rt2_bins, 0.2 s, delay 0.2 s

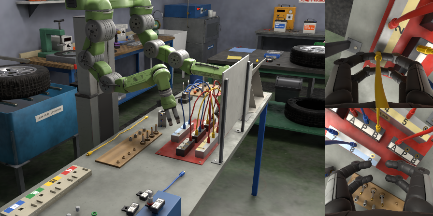R 486 -188 104, 22 15 -96, 57 -82 0, 27, tips 19 -22 130, 18 21 131, -18 22 130, -18 -22 131. L 652 103 45, 4 -10 -99, -92 -39 0, 9, tips 19 11 130, 18 -14 131, -18 -5 130, -18 5 129. Base. Camera 1134 -1559 720, -43 84 -34, 89 46 1

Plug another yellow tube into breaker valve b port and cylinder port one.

0 128 128 128 128 128 128 200 128 128 128 128 128 128 128 128 128 128 128 128 126 128 124 128 128 128 255 128 128 128 128 128 128 128 128 128 128 128 128 128 128 128
